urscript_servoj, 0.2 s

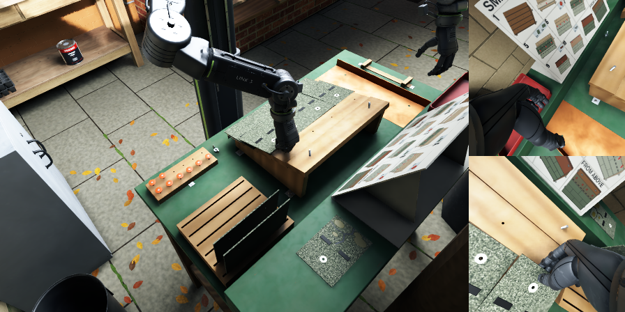R joints 68 42 -103 90 61 -60 64, 475 -203 940, -46 0 -89, 88 -10 -46, 4, tips 12 32 104, 22 48 107, 6 48 107, -9 36 47, -19 35 43. L joints 54 33 -46 57 62 -74 -7, 616 280 1036, -34 0 -94, -88 34 32, 60, tips 12 -3 105, 18 -75 105, 3 -76 105, -10 -76 102, -23 -76 91. Torso joints 925. Base. Camera 892 -677 1625, -53 38 -76, 65 75 -8
servoj([1.1865, 0.7400, -1.8058, 1.5728, 1.0567, -1.0517, 1.1216]) # right
rq_move(243) # right
set_thumb([0.012, 0.032, 0.104]) # right
set_index([0.022, 0.048, 0.107]) # right
set_middle([0.006, 0.048, 0.107]) # right
set_ring([-0.009, 0.036, 0.047]) # right
set_little([-0.019, 0.035, 0.043]) # right
servoj([0.9505, 0.5777, -0.7949, 0.9933, 1.0854, -1.2898, -0.1288]) # left
rq_move(65) # left
set_thumb([0.012, -0.003, 0.105]) # left
set_index([0.018, -0.075, 0.105]) # left
set_middle([0.003, -0.076, 0.105]) # left
set_ring([-0.010, -0.076, 0.102]) # left
set_little([-0.023, -0.076, 0.091]) # left
set_torso([0.925])
set_base([0.000, 0.000, 0.0000])

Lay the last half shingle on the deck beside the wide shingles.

servoj([1.1861, 0.7416, -1.8064, 1.5759, 1.0503, -1.0498, 1.1263]) # right
rq_move(233) # right
set_thumb([0.012, 0.030, 0.104]) # right
set_index([0.021, 0.050, 0.106]) # right
set_middle([0.006, 0.050, 0.106]) # right
servoj([0.9509, 0.5772, -0.7950, 0.9924, 1.0854, -1.2898, -0.1291]) # left
set_thumb([0.013, -0.004, 0.105]) # left
set_little([-0.023, -0.078, 0.091]) # left
set_base([0.000, 0.000, -0.0001])
